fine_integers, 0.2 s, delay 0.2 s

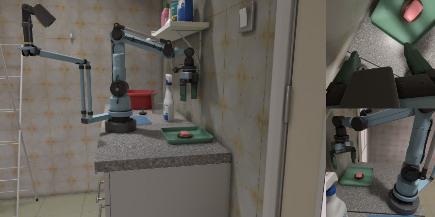R 295 167 167, 0 0 -100, 0 -100 0, 94. Camera 908 -946 329, -56 81 -17, 82 57 0
29526,16650,16682,-31383,-17,-12,9400

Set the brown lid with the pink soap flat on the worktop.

29709,16047,16287,-31374,806,-20,9400
